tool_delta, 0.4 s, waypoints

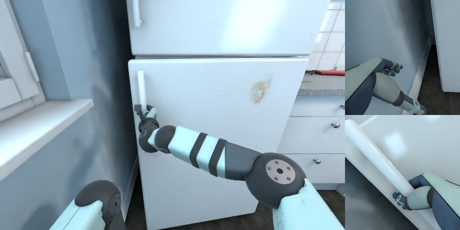R -132 227 547, -77 -4 64, 64 0 77, 0, tips 13 41 102, 21 40 104, 4 38 103, -11 38 102. L -197 690 324, 26 84 47, 70 17 -69, 81, tips 13 11 103, 18 -89 104, 4 -90 105, -10 -90 102. Base. Head 0 25. Camera 1133, 0 42 91, 100 0 0

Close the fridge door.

R500504497500500500500t504514493i496491496m500498498r500500500 L500500500500500500500t500500500i500501500m500500500r500500500 B514503499
